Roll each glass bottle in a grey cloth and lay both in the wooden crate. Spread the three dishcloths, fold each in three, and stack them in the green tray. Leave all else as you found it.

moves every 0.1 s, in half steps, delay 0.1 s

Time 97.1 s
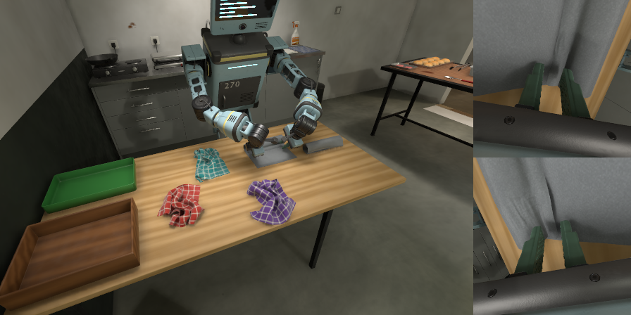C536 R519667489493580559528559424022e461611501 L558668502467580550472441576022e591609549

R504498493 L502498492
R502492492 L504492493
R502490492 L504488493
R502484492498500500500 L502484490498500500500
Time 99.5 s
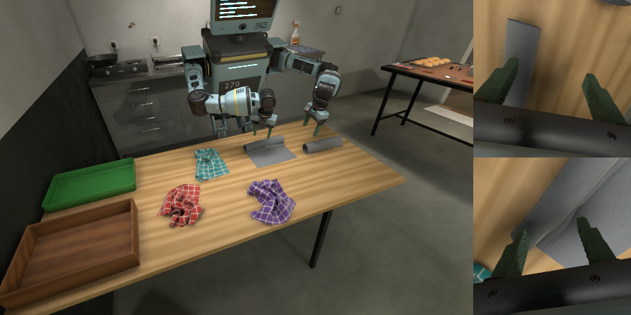C536 R531652502492598518596512474060e458602498 L593648503488599511465486593080e625596570

R512504517493466494500 L536498494495500495500
R514504518491466494500 L536500494494502492500
R514504518491468494500 L538500495494502492500
R512504517491468494500 L538500497494500492500
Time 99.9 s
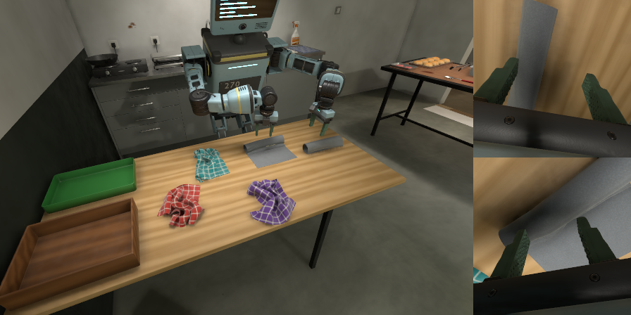C536 R534653506494599510600506501060e460602498 L602647502494600506465492594080e627595573

R512504517492466492500 L536498496493500494500
R514504518492466492500 L536498494495500495500
R514504518491466494500 L538498495496500493500
R515502516491468494500 L534500496496500493500
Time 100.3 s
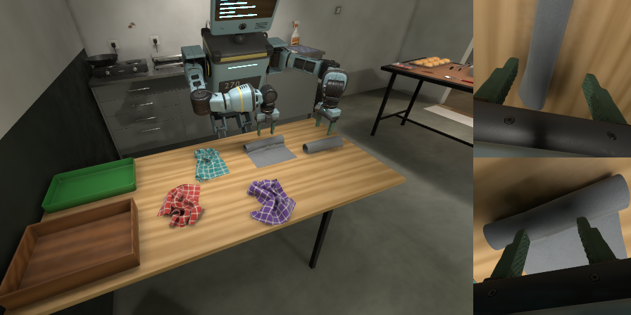C536 R537653510498600503597501523060e461602499 L609647501497600503465497594080e628594575

R508502508495482497500 L521500497
R503500505499494498500 L507500498498500500500
R500500500 L500500500
hold
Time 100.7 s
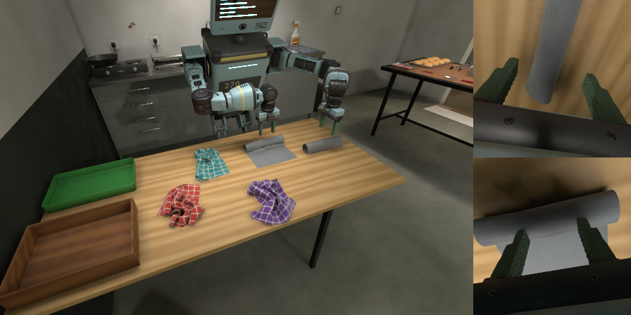C536 R538654512501600500594500534060e462602499 L613647501500600500465500594080e629594576

hold
hold
R497510503
R496520509
R495526511
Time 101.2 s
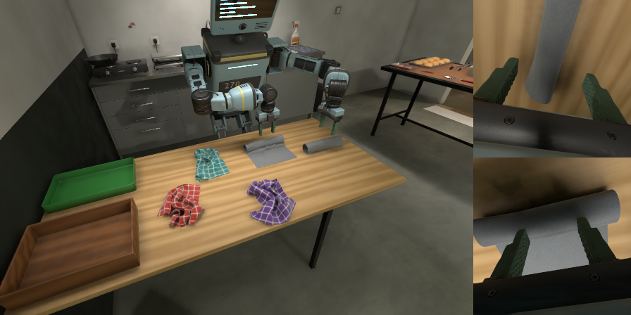C536 R538654512501600500594499534060e461602499 L613647501500600500465500594080e629594576

R497522512
R498514508
hold
hold
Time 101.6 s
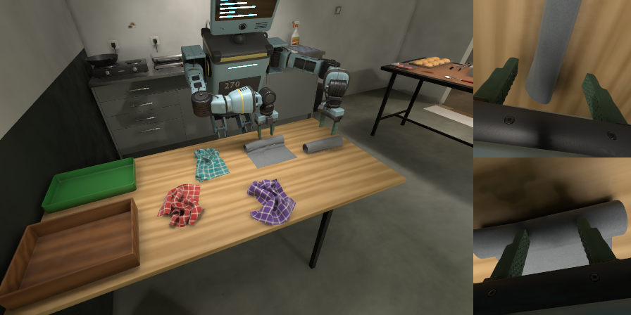C536 R537659514501600500594499534060e461605499 L613647501500600500465500594080e629594576

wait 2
R500504500
R500506500
R500506500
R501504494
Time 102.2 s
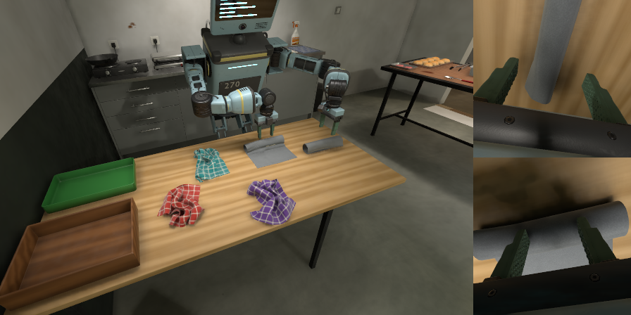C536 R537659514501600500594499534060e461605499 L613647501500600500465500594080e629594576

R505502487
R507502481
R508502477
R508504477
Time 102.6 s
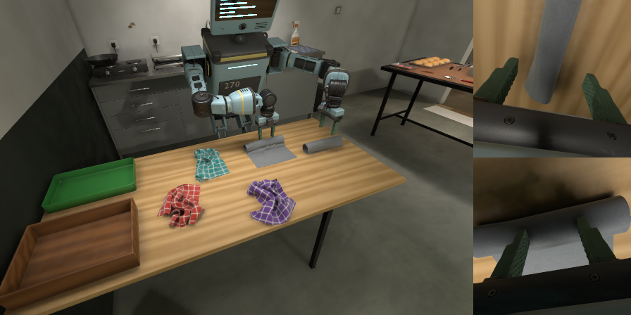C536 R538660511501600500594500534060e461605499 L613647501500600500465500594080e629594576

R508504477
R508504477
R508506477
R508506477
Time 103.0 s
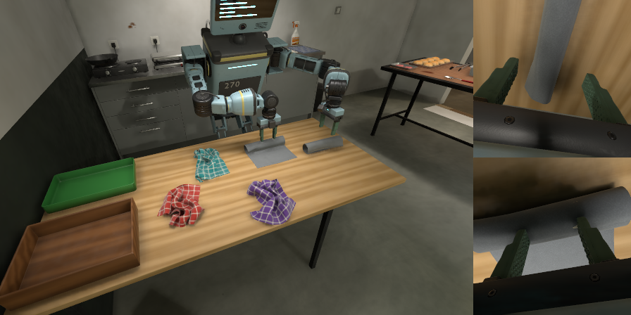C536 R540660507501600500594500534060e462604500 L613647501500600500465500594080e629594576

R507504479
R508504477
R508506477
R508504477
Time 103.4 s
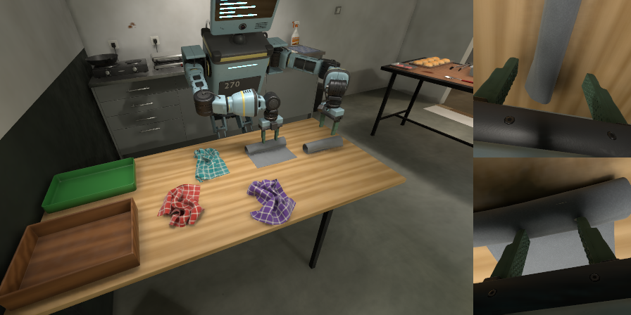C536 R542660502500600500594500534060e464603500 L612647501500600500465500594080e629594576

R507504479
R507506479
R508504477500500500500
R508504477
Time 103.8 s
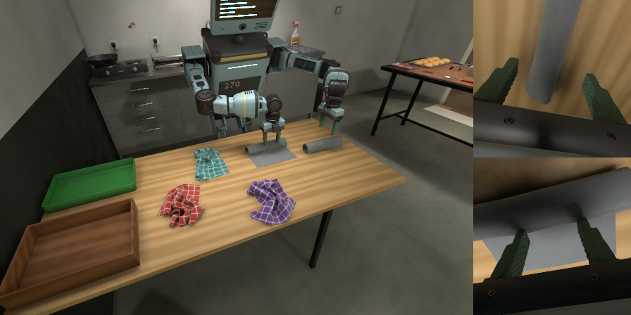C536 R543661497500600500594500534059e466603500 L612647501500600500465500594080e629594576

R507506479
R506504483
hold
hold
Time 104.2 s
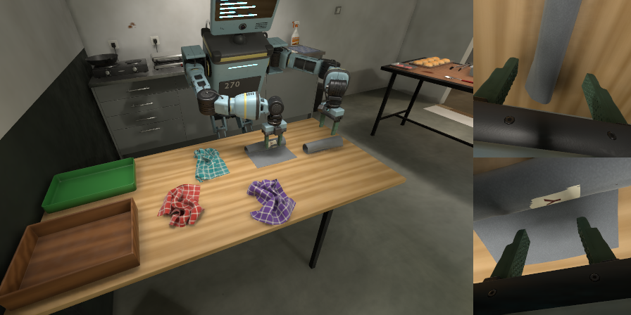C536 R545662493500600500594500534060e468603501 L613647501500600500465500594080e629594576

hold
hold
hold
hold
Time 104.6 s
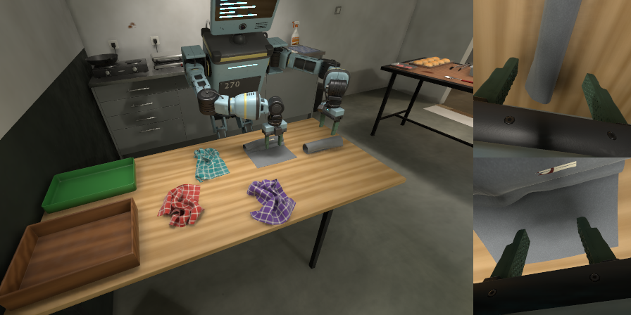C536 R545662492500600500594500534060e468603501 L613647501500600500465500594080e629594576

hold
hold
hold
hold
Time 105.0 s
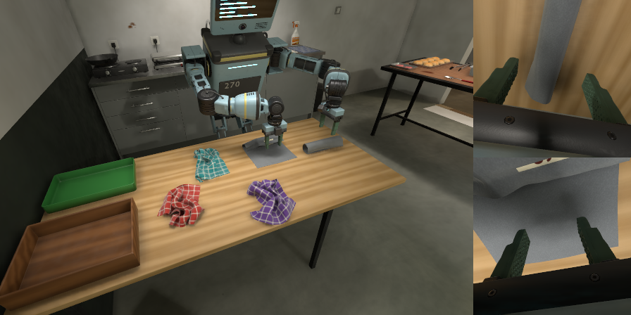C536 R545662492500600500594500534060e468603501 L613647501500600500465500594080e629594576

R500498502
R498490510
R496480518
R495474521
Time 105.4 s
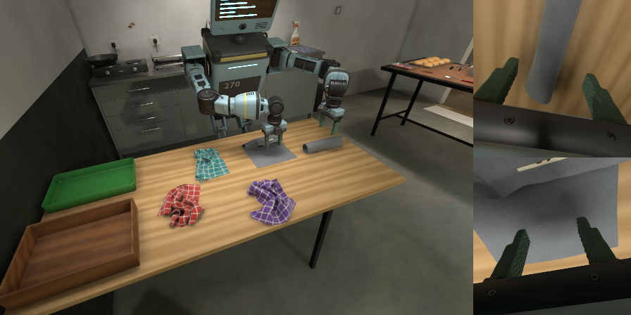C536 R545661493500600500594500534060e467602501 L613647501500600500465500594080e629594576

R494474523
R488482532
R484492541
R482496549
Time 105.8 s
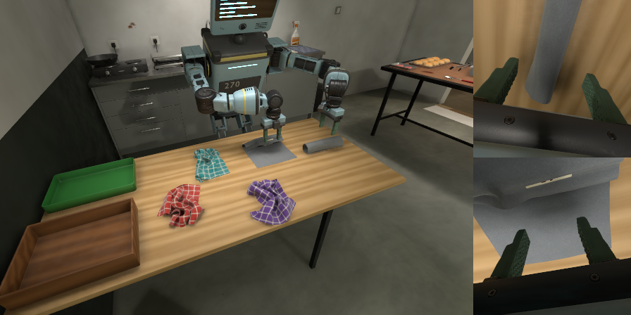C536 R543656499500600500594500534060e465601499 L613647501500600500465500594080e629594576

R482496549
R485498544
R487504538
R488508534
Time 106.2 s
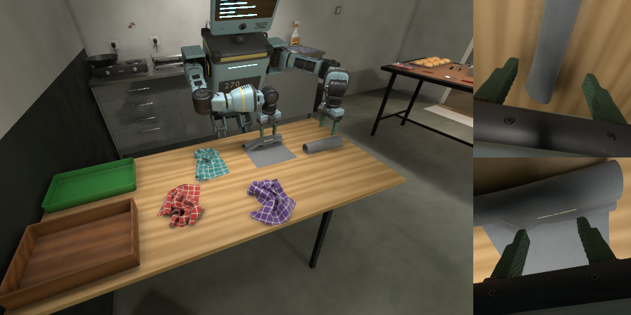C536 R539655509500600500594500534060e462602499 L612647501500600500465500594080e629594576

R489508530
R493504519
R498502508
hold
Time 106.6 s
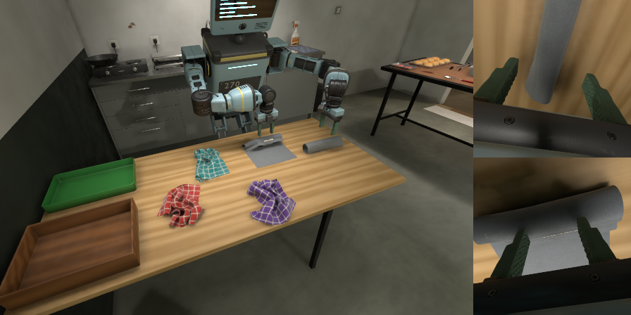C536 R537656515500600500594500534060e461603499 L612647501500600500465500594080e629594576

hold
R499504506
R496508509
R495510511
